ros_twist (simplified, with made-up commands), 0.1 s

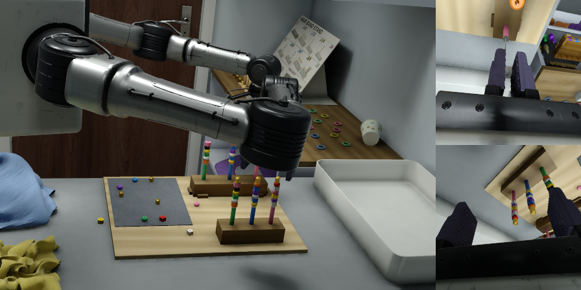R 491 -200 247, 0 0 -100, -70 71 -1, 94. L 622 106 200, 0 0 -100, 19 98 0, 12. Base. Camera -179 -1295 831, 41 82 -39, 91 -40 11

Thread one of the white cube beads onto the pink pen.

right_twist: {linear: {x: 0.000, y: 0.000, z: 0.000}, angular: {x: 0.00, y: 0.00, z: 0.00}}
right_gripper: {position: 0.094}
left_twist: {linear: {x: 0.005, y: -0.009, z: 0.000}, angular: {x: 0.00, y: 0.05, z: 0.06}}
left_gripper: {position: 0.008}
cmd_vel: {linear: {x: 0.000, y: 0.000}, angular: {z: 0.00}}
